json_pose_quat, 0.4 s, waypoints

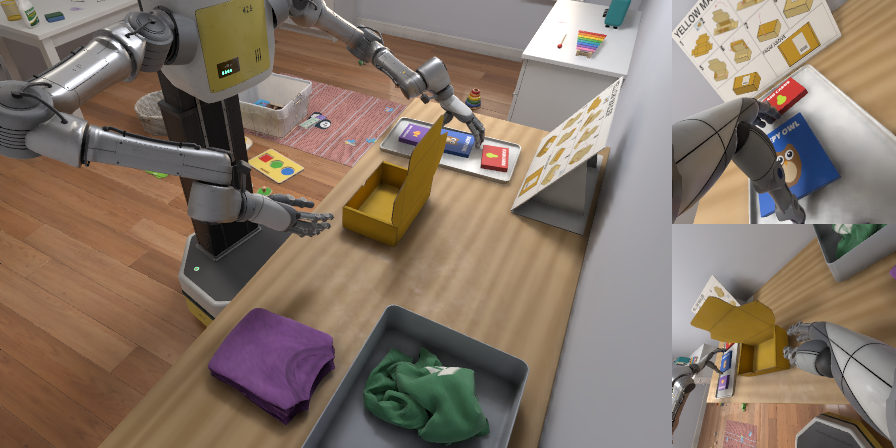R 516 -184 947, -35 90 -26, 84 18 -51, 39, tips 26 88 116, 34 139 119, 6 148 126, -22 140 120. L 563 484 787, 0 0 -100, -95 -31 1, 104, tips 7 25 126, 25 -126 126, 7 -127 126, -11 -128 122. Base. Camera 1130 -756 1633, -48 55 -68, 75 66 0
{"right": {"position": [0.516, -0.184, 0.947], "rotation": [0.576, -0.611, -0.507, -0.194], "gripper": 0.039, "thumb": [0.026, 0.088, 0.116], "index": [0.034, 0.139, 0.119], "middle": [0.006, 0.148, 0.126], "ring": [-0.022, 0.140, 0.120]}, "left": {"position": [0.563, 0.484, 0.787], "rotation": [0.003, 0.810, -0.586, -0.001], "gripper": 0.104, "thumb": [0.007, 0.025, 0.126], "index": [0.025, -0.126, 0.126], "middle": [0.007, -0.127, 0.126], "ring": [-0.011, -0.128, 0.122]}, "base": [0.000, 0.000, 0.000]}

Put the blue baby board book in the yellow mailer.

{"right": {"index": [0.034, 0.138, 0.120], "middle": [0.006, 0.147, 0.126]}, "left": {"position": [0.562, 0.484, 0.777], "rotation": [0.002, 0.811, -0.585, 0.000], "thumb": [0.007, 0.023, 0.127], "index": [0.025, -0.125, 0.127], "middle": [0.007, -0.125, 0.128], "ring": [-0.011, -0.126, 0.124]}}
